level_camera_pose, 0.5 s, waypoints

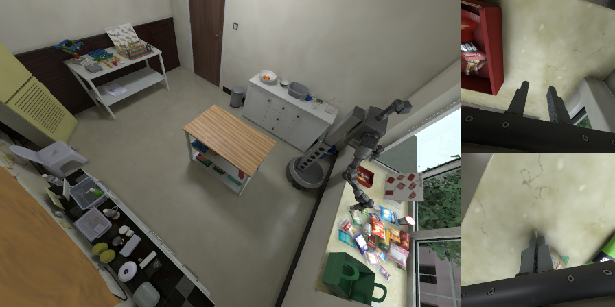R 1516 1542 407, 1 100 0, 98 -1 22, 3. L 1951 1442 985, 23 95 -20, 59 3 81, 32. Base. Camera 2180, 10 83 55, 99 -12 0
R879886352501600500598499522003 L988861496523595480559503581032 B500500500

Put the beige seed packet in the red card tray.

R879883352501600500598499522003
